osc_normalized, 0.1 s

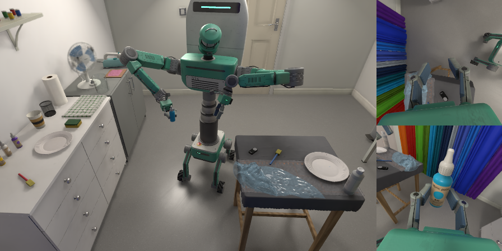R 466 -97 195, 68 71 -21, 72 -69 -1, 33. L 441 191 244, 45 -25 -86, -81 -53 -27, 42. Base. Camera 1524 489 1009, -73 -33 -60, -38 92 -4

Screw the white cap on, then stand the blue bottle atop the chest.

[-0.001, -0.004, 0.000, 0.000, 0.000, 0.000, 1.00, -0.001, -0.004, 0.001, 0.000, 0.000, 0.000, 0.28, 0.122, -0.001, -0.026]
